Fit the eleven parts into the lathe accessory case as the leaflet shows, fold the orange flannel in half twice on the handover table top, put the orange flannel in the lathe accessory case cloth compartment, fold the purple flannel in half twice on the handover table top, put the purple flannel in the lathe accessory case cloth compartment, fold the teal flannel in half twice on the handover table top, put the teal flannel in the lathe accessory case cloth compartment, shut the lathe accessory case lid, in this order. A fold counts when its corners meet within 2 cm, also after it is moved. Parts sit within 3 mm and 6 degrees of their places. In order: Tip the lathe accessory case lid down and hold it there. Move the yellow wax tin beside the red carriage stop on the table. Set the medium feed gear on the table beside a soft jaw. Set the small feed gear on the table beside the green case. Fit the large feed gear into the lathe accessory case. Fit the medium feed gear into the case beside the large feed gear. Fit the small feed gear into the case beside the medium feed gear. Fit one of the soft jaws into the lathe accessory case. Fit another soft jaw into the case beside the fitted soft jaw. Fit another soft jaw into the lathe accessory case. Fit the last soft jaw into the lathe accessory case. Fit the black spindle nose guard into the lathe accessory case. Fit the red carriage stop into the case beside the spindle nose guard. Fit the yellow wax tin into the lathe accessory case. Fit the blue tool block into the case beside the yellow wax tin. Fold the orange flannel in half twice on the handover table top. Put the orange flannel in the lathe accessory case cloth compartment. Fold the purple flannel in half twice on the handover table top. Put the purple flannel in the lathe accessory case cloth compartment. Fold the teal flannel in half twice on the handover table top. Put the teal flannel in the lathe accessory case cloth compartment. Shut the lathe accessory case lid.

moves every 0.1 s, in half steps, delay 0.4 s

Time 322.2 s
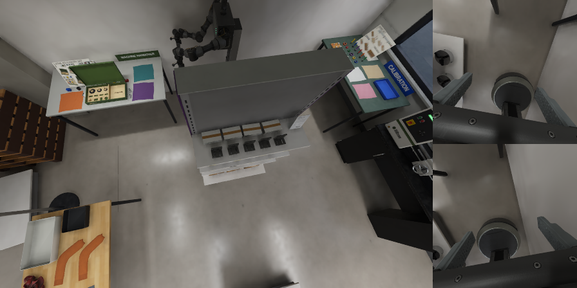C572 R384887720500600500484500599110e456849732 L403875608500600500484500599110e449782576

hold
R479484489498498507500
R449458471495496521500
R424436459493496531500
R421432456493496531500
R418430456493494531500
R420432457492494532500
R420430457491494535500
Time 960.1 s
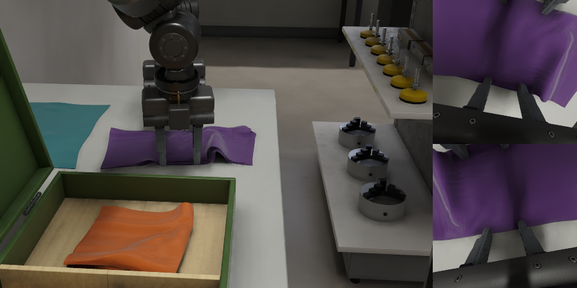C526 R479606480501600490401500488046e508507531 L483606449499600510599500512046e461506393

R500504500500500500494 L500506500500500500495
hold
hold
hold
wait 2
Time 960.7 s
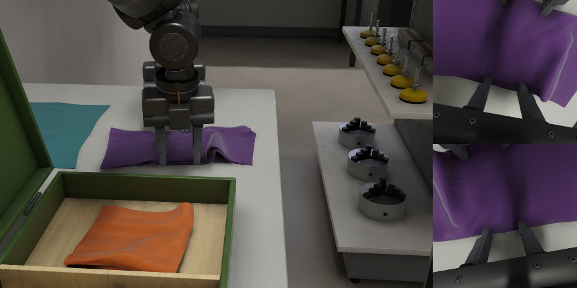C526 R479606480501600490401500488046e508507531 L483606449499600510599500512046e461506393

R499504502500500500497 L498506499500500500496
hold
hold
hold
R499504502500502500495 L498506499500500500496
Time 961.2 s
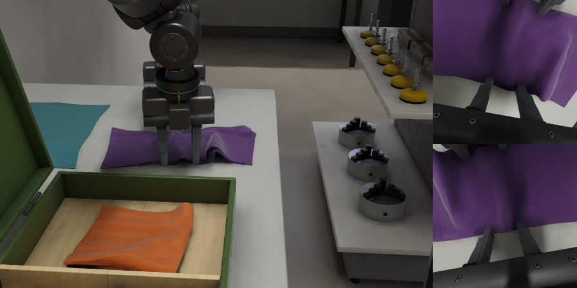C526 R479606480501600490401500488041e508507531 L483606449499600510599500512041e461506393

hold
hold
hold
R500504500500500500496 L501506498497500501495
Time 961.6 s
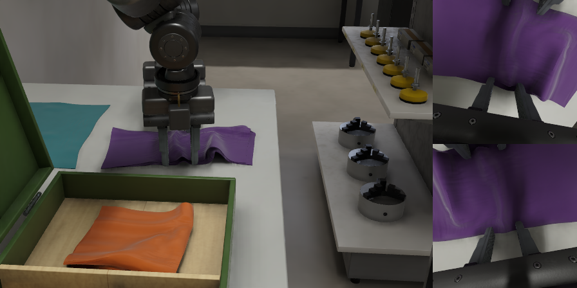C526 R479606480501600490401499488033e508507531 L483606449499599510599500512033e461506392

hold
hold
L498506499500500500500
R500504500501500498495 L498506499500500500496
hold
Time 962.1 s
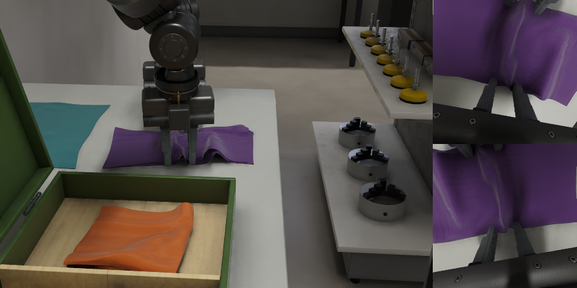C526 R479606480501600490401499489030e508507531 L483606449499600510599500512029e461506393

R499504502500500500500
hold
R499504502500500500497 L500506500500500500496
hold
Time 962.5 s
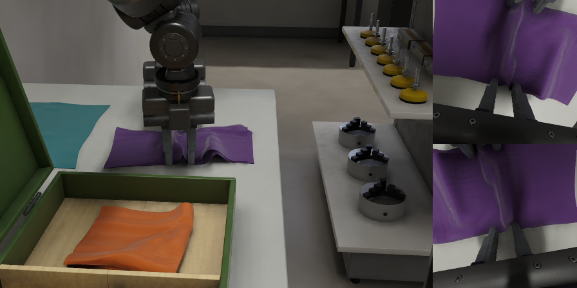C526 R479606480501600491401500488025e508507531 L483606449499600510599500512025e461506393

hold
hold
R499504502500500500495 L498506499500500500496
hold
